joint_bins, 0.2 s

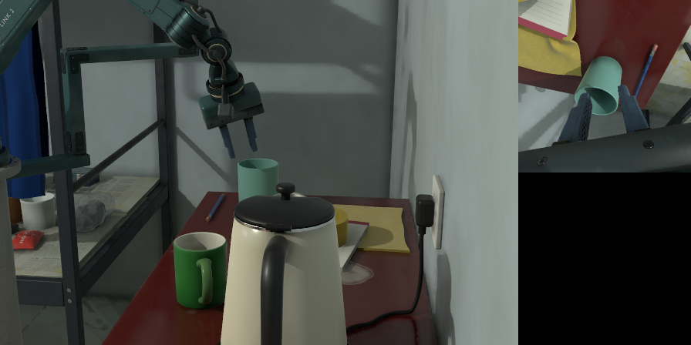R joints -39 38 94 -28 39 -97, 336 413 952, -14 35 -92, -44 -86 -26, 34. Camera 1457 -389 1292, -77 58 -27, 60 80 0

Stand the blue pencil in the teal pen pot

132 132 147 111 118 159 79
